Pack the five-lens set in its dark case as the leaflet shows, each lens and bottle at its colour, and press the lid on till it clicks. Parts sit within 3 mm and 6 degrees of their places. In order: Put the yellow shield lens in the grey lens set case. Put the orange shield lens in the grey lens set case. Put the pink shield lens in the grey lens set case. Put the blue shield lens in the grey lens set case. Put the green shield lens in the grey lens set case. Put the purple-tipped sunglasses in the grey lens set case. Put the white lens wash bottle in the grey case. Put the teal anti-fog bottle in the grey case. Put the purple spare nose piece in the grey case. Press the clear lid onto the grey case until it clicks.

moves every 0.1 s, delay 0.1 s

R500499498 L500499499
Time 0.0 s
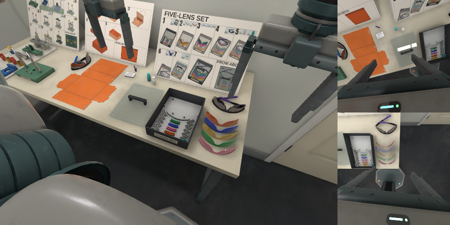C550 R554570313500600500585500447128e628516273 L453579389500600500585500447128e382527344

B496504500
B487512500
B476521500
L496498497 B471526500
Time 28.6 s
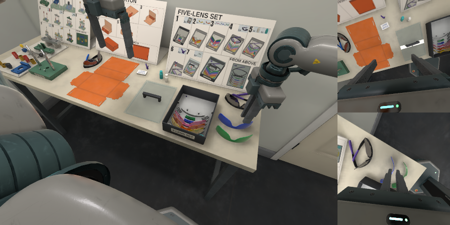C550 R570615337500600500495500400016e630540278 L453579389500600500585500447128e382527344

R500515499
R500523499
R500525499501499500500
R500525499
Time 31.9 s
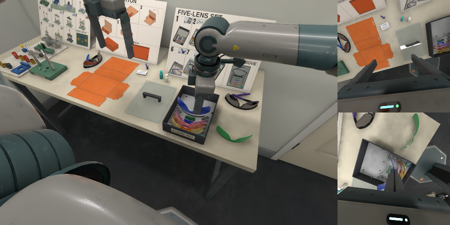C550 R526612343500600500489500401002e599536299 L453579389500600500585500447128e382527344

hold
R501505499500499498500
R501514499499498496500
R500523499498497495500
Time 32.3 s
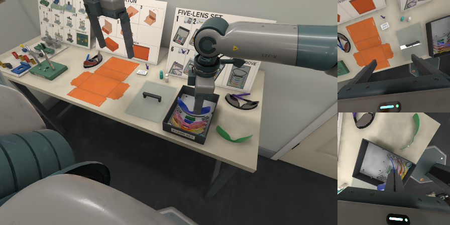C550 R526613343501600500489500401002e599536299 L453579389500600500585500447128e382527344

R500528499
R500526499
R501519499
R500512499501501500500
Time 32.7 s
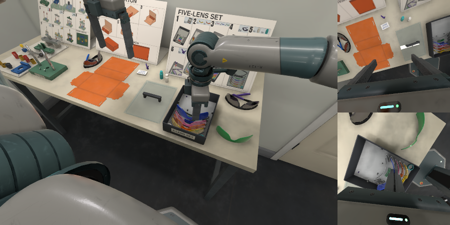C550 R527622343505600498491498400002e596541301 L453579389500600500585500447128e383527344

R498508499501503500500
R498507499501503502500
R500508499502502504500
R501507498502500505500
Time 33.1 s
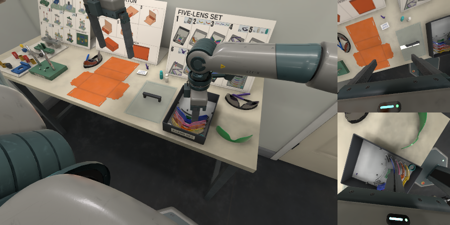C550 R526625343504600498489499401002e595543302 L453579389500600500585500447128e383527344

hold
hold
hold
R500500499500500500510
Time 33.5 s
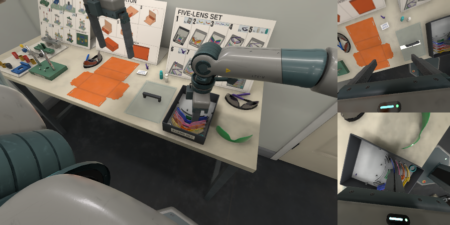C550 R526627343500600500489500401002e599545301 L453579389500600500585500447128e382527344

R501500499500499500507
hold
hold
hold
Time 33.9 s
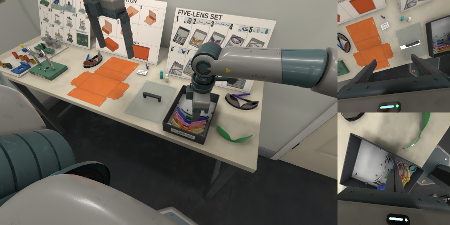C550 R526627343500600500490500401002e599545301 L453579389500600500585500447128e382527344

hold
hold
hold
R500496499
R500487499
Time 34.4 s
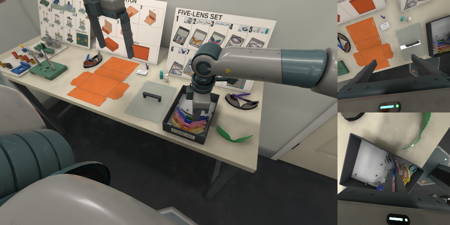C550 R526627343500600500490500401008e599546300 L453579389500600500585500447128e382527344

R500474499
R502458498
R506449495
R519455488
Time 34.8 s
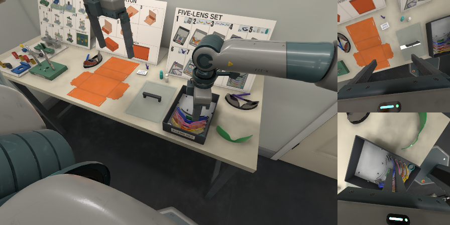C550 R526620343500600500490500401008e599541300 L453579389500600500585500447128e382527344

R534469480500499500503e532480480
R547486474500498500500e543490474
R554496471500498500503e548495469
R556502469499498500500
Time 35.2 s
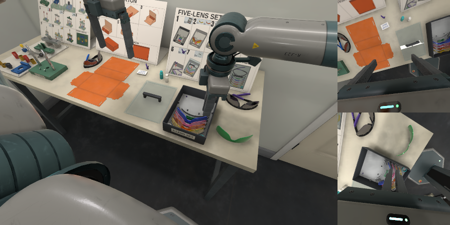C550 R536608338500600501491501400011e609534294 L453579389500600500585500447128e383527344

R556504469499498500500
R554506469499497500500
R550509471
R537514478499498499500
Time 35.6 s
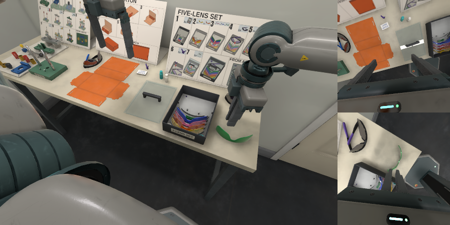C550 R554609328500600501493501400013e625534281 L453579389500600500585500447128e382527344

R522518486
R510515494500499499500
R503508498500499500500
R501502499
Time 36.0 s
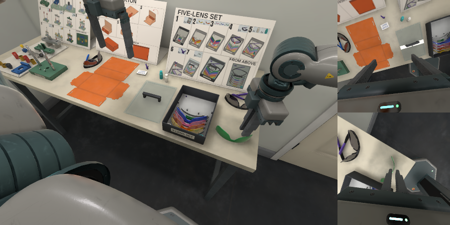C550 R564614323500600500495500400013e633538275 L453579389500600500585500447128e382527344

hold
hold
R500507499
R500515499
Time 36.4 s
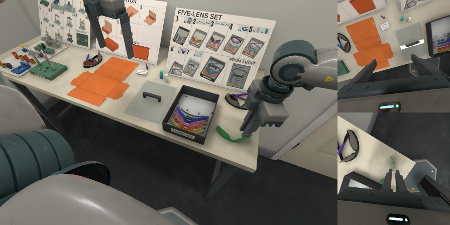C550 R564615323500600500496500400013e634539274 L453579389500600500585500447128e382527344

R500523499
R501525499
R501524498
R500522498e498511503
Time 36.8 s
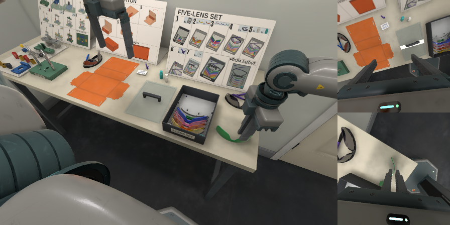C550 R564620323500600500496500400013e634543275 L453579389500600500585500447128e382527344

R500514499e499508502
R500507499e498502502
Re499501501
hold
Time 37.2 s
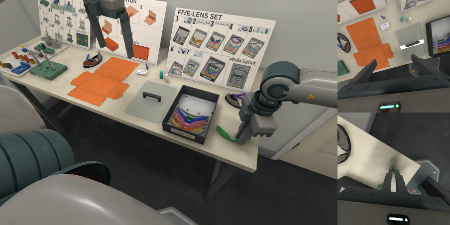C550 R564627323500600500496500400013e633546275 L453579389500600500585500447128e382527344

hold
R500499499500500500487
hold
hold
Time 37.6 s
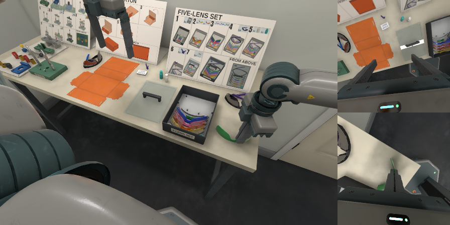C550 R564628323500600500496500400002e633545275 L453579389500600500585500447128e382527344

hold
R500497499
R500486499
R500471499
R500454499
R498444500
